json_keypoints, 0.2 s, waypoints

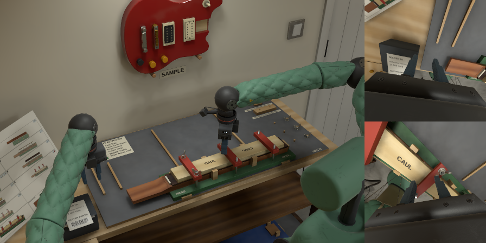R 637 15 121, 0 0 -100, 82 -57 1, 46. L 677 508 134, 0 0 -100, -1 -100 0, 38. Base. Camera -478 721 1150, 74 -35 -57, -44 -90 -1
{"right": {"points": [636.1, 15.0, 241.3, 609.4, 33.4, 121.1, 663.8, -4.4, 121.5]}, "left": {"points": [676.5, 508.4, 253.7, 676.3, 479.0, 133.8, 676.8, 536.8, 133.6]}, "base": [0.0, 0.0, 0.000]}

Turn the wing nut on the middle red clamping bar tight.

{"right": {"points": [652.9, 27.5, 240.8, 623.7, 43.5, 120.9, 682.0, 12.1, 120.7]}, "left": {"points": [677.0, 507.9, 253.3, 676.8, 478.7, 133.4, 677.3, 536.5, 133.3]}, "base": [-0.1, 0.0, 0.000]}
